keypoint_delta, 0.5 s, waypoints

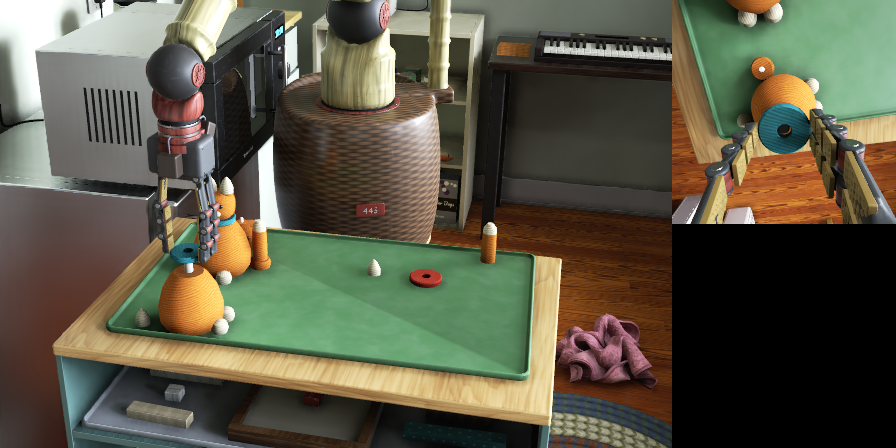R -233 659 1361, 0 100 0, 95 0 -32, 56. Camera 1628, 0 42 91, 100 0 0

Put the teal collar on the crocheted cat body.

R500504500505500498495500502
